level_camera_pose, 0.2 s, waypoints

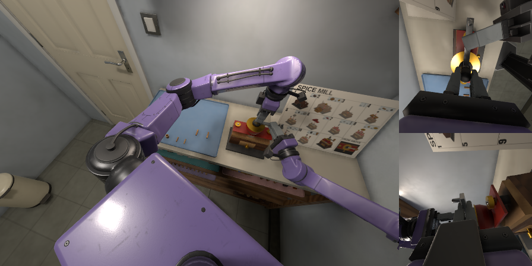R 325 482 341, -14 0 99, 0 100 0, 7. L 262 448 362, 0 100 1, -38 1 -93, 25. Base. Head 40 58. Camera 662, 0 85 53, 100 0 0
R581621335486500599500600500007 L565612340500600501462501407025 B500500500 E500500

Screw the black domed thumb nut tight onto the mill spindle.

R581621336486500599500600500000 L565612341500600500426500432000
